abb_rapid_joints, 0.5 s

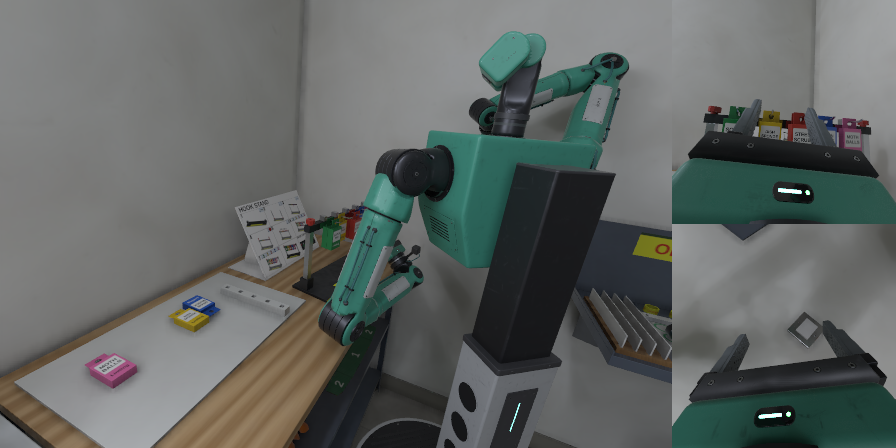R joints 155 34 -121 138 -69 114 -94, 362 -286 551, 25 -78 -58, 25 63 -74, 110. L joints -6 20 -53 112 57 90 83, 384 161 249, 62 44 65, 62 -78 -7, 65. Torso joints 794. Base. Camera -608 605 608, 91 -27 -31, -25 -96 9
T_ROB_R: MoveAbsJ [155.4,33.5,-120.8,137.8,-69.1,114.0,-94.0], vmax, fine, tool0;
T_ROB_R: g_MoveTo 110.0;
T_ROB_L: MoveAbsJ [-6.2,20.2,-52.9,111.7,56.6,89.6,83.2], vmax, fine, tool0;
T_ROB_L: g_MoveTo 64.9;
Set_torso [794.2];
Set_base [0.0,0.0,0.0];

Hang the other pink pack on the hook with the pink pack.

T_ROB_L: MoveAbsJ [-5.5,30.0,-54.2,112.2,40.6,92.5,84.0], vmax, fine, tool0;
